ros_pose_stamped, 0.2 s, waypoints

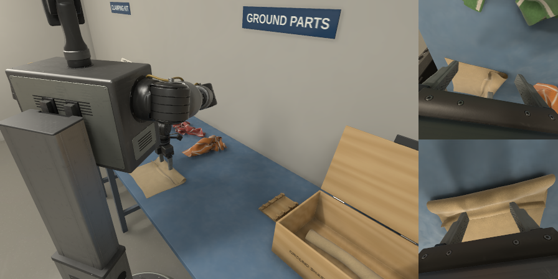R 428 -2 54, 0 0 -100, -54 -84 0, 80. L 510 203 85, -22 -36 -91, 85 -53 0, 110. Base. Camera -505 -580 803, 82 30 -49, 34 -94 -1
right_pose: {position: {x: 0.4283, y: -0.0021, z: 0.0537}, orientation: {x: 0.960, y: -0.280, z: 0.000, w: 0.001}}
right_gripper: {position: 0.0801}
left_pose: {position: {x: 0.5096, y: 0.2029, z: 0.0846}, orientation: {x: 0.856, y: 0.471, z: -0.188, w: 0.105}}
left_gripper: {position: 0.1099}
base: {forward: 0.0000, left: 0.0000, turn_left: 0.000}

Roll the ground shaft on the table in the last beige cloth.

right_pose: {position: {x: 0.4294, y: -0.0037, z: 0.0415}, orientation: {x: 0.960, y: -0.280, z: 0.000, w: 0.000}}
left_pose: {position: {x: 0.5096, y: 0.2027, z: 0.0846}, orientation: {x: 0.856, y: 0.471, z: -0.188, w: 0.105}}
